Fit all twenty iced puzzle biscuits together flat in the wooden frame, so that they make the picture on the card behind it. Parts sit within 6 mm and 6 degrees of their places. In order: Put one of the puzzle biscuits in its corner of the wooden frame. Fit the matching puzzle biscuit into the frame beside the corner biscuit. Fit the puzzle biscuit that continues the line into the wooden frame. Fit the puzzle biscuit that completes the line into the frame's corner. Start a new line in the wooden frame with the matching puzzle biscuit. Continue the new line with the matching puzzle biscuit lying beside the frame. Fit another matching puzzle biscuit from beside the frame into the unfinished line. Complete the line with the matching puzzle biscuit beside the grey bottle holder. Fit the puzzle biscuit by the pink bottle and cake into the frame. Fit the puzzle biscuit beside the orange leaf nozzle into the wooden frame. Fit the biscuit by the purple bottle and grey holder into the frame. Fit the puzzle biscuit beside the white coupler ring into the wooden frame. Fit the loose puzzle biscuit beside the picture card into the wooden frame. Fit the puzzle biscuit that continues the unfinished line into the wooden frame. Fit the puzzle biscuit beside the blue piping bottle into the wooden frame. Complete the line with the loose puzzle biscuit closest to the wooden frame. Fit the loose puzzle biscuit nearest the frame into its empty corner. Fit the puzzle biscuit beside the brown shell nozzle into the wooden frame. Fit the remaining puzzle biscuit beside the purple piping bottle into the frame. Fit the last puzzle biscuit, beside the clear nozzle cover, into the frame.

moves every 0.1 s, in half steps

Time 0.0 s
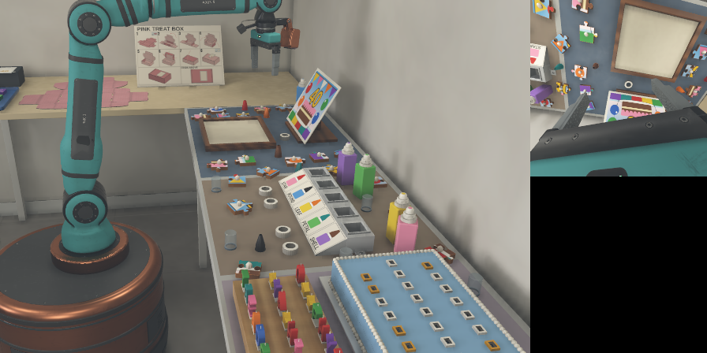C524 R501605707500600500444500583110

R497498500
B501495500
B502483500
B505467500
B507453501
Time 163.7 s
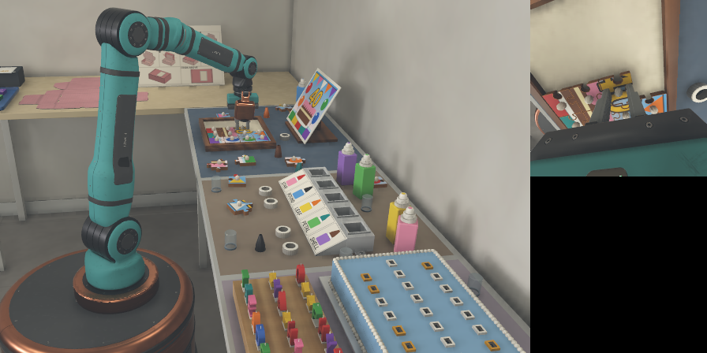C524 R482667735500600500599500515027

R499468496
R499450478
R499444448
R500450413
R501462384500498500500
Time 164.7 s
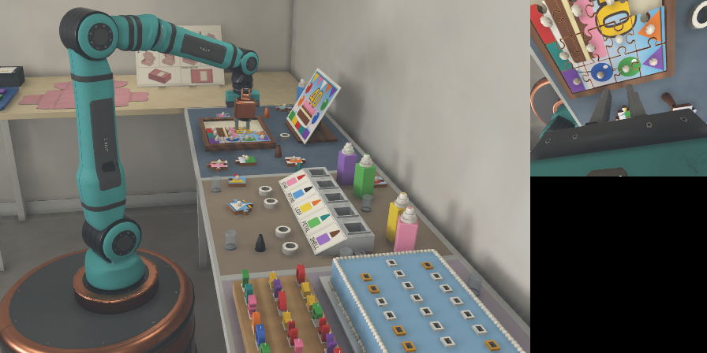C524 R483654698500600500599500516027

R501494360
R502494359500498500500
R501496360
R502498359
R503498360
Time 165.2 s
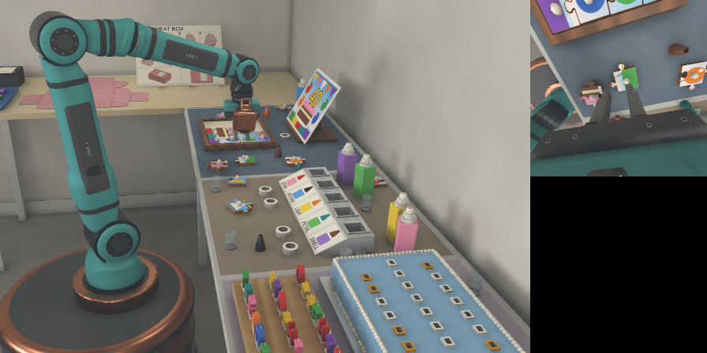C524 R483654668500600501599500517027

R503498360
R503498360497498500500
R502498359
R502500359
R501500360
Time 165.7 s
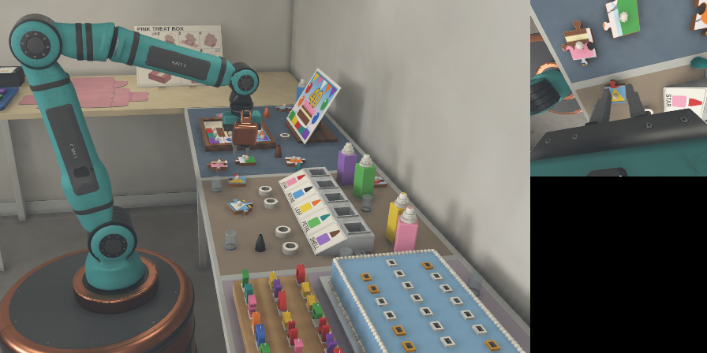C524 R484654638500600501598500518027

R502500362
R503502360
R502502359
R502504362
R502504369497498500500
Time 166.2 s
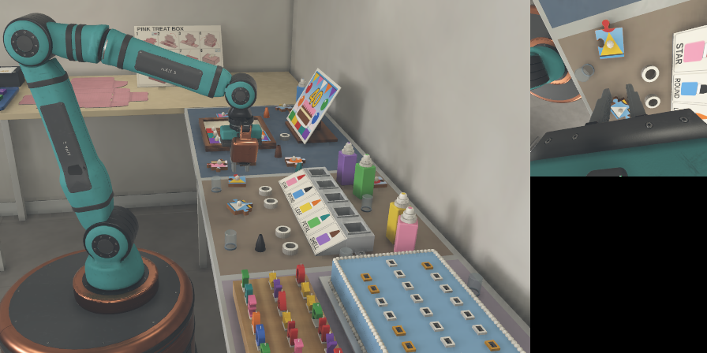C524 R485654608500600501598500518027

R502508382
R502510399
R501516424
R501524454
R502524479
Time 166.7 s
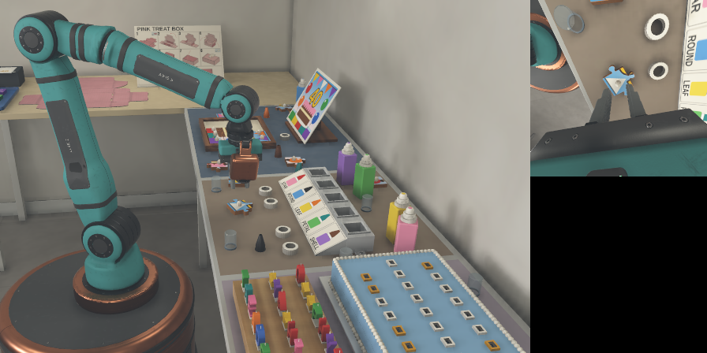C524 R485658588500600501598500519027

R500516493
hold
hold
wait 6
R498500501
hold
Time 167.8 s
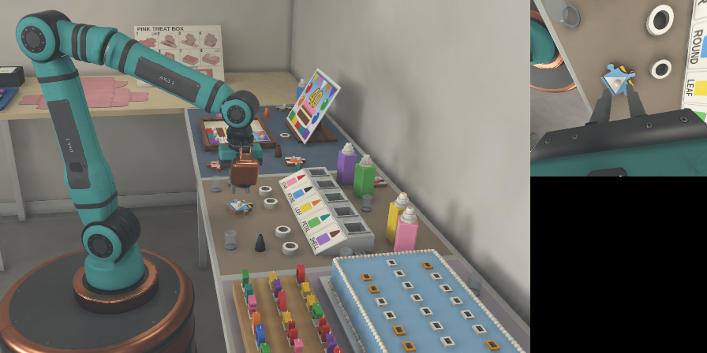C524 R485660587500600500598500519027

hold
R498498501
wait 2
R497506500
R494516499
R494528499
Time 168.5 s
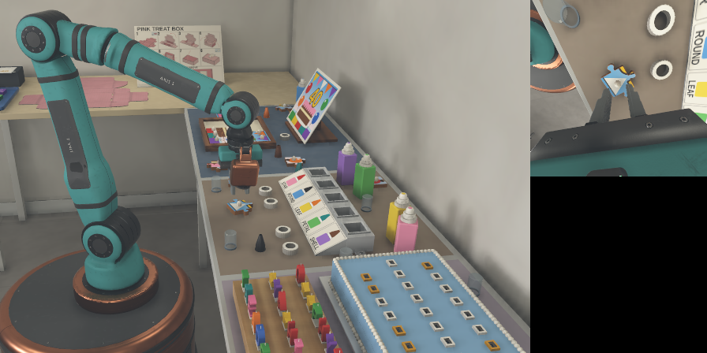C524 R485661587500600500598500519027

R494534499
R496534498
R499530498
R497522500
R497514500
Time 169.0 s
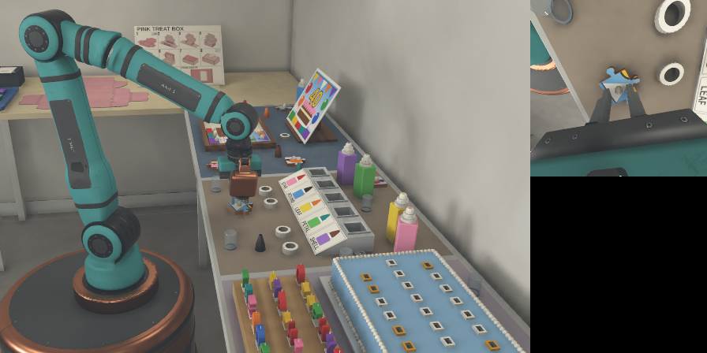C524 R485668587500600500598500519027

R497506500
R500502500
R500500500
R498500501500500500483
hold
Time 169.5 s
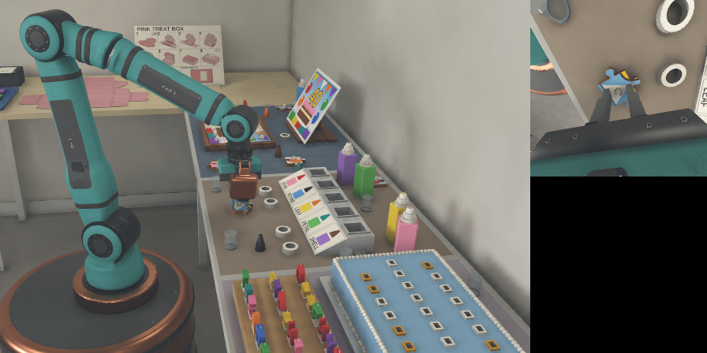C524 R485670587500600500598500519021

R497498500
hold
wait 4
R498478501
R498456501
R499430508500496500500
